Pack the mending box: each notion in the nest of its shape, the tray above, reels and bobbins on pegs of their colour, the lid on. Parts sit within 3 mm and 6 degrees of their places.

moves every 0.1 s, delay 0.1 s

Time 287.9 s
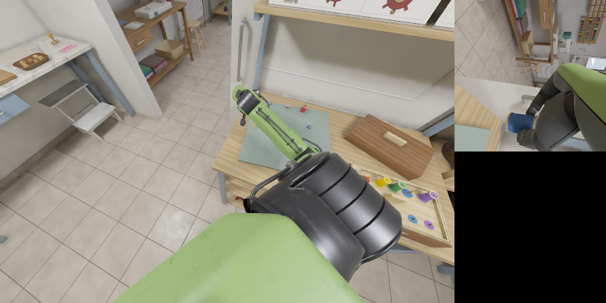C558 R524621398554559559426500567010t515530624i515565625m507545564r490542557e563612308

B500500413
B500500414
B500500416
B500500418
B500500420
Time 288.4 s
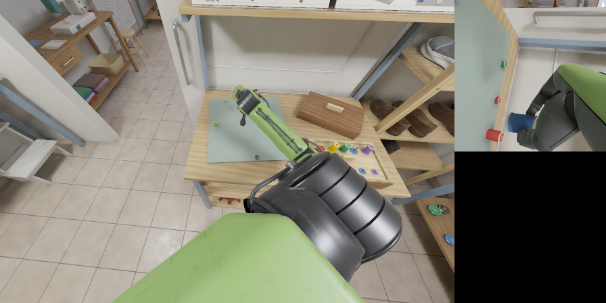C558 R524621398554559559426500567010t515530624i515565625m507545564r490542557e564612308

B500500423
B500500425
R499499500 B500500428
B500500431
B500500434
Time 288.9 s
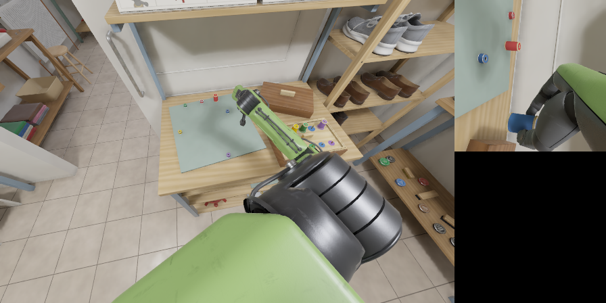C558 R523621398554559559426500567010t515530624i515565625m507545564r490542557e564612307

B500500437
B500500441
B500500444
B500500448
B500500452
